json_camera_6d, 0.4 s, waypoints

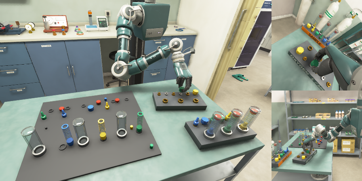R 252 -15 779, -3 84 54, 34 52 -79, 22, tips 16 28 124, 24 64 126, 6 65 125, -10 43 56, -22 42 51. Base. Camera 501, 4 -82 -57
{"arm": {"position": [0.252, -0.015, 0.779], "rotation": [0.942, -0.157, 0.298, 0.335, 0.515, -0.789], "gripper": 0.022, "thumb": [0.016, 0.028, 0.124], "index": [0.024, 0.064, 0.126], "middle": [0.006, 0.065, 0.125], "ring": [-0.010, 0.043, 0.056], "little": [-0.022, 0.042, 0.051]}, "base": [0.000, 0.000, 0.000]}

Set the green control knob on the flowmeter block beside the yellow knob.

{"arm": {"position": [0.252, -0.005, 0.788], "rotation": [0.942, -0.157, 0.298, 0.335, 0.515, -0.789], "gripper": 0.007, "thumb": [0.017, 0.045, 0.119], "index": [0.023, 0.056, 0.123], "middle": [0.006, 0.058, 0.122], "ring": [-0.010, 0.043, 0.056], "little": [-0.021, 0.041, 0.052]}, "base": [0.000, 0.000, 0.000]}
